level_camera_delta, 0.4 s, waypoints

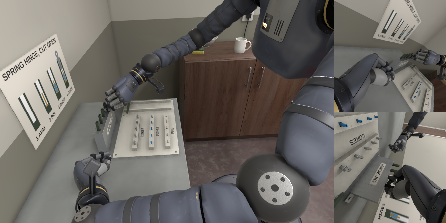R -225 402 603, -86 50 -5, 4 -2 -100, 2, tips 15 34 125, 16 59 126, 7 44 68, -10 41 61, -22 40 55. L -185 432 396, 31 34 89, 94 0 -33, 0, tips 14 -41 124, 21 -51 125, 4 -49 125, -12 -51 122, -28 -53 110. Base. Camera 499, -2 58 81, 100 3 0

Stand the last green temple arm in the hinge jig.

R519490506496504496506t500497500i499503499m500500502r500499503l501499503 L501499500500499500500t500498499i500502499m500500499r500500500l500500500 B500500500
